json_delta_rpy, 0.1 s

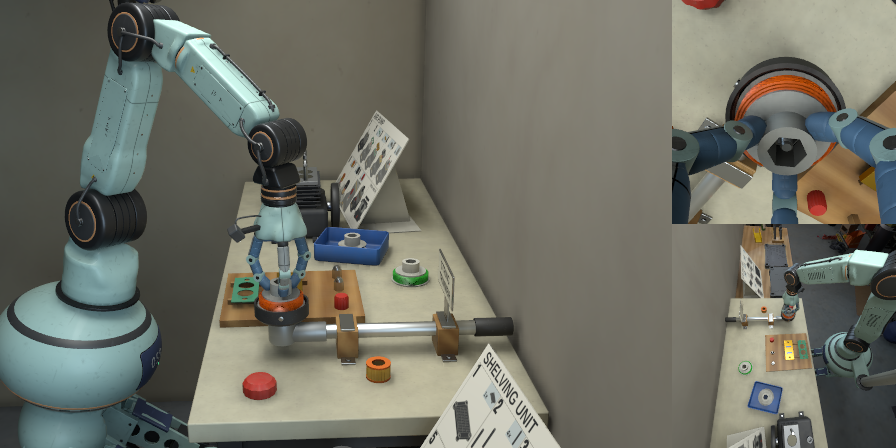R 327 -210 134, 0 0 -100, -21 98 0, 31, tips 0 -21 146, 22 12 146, -20 12 146. Base. Camera 452 -1462 673, -2 95 -32, 100 2 -1

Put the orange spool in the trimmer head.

{"arm": {"position": {"x": 0.0, "y": 0.0, "z": -4.3}, "grip": 0.11}}
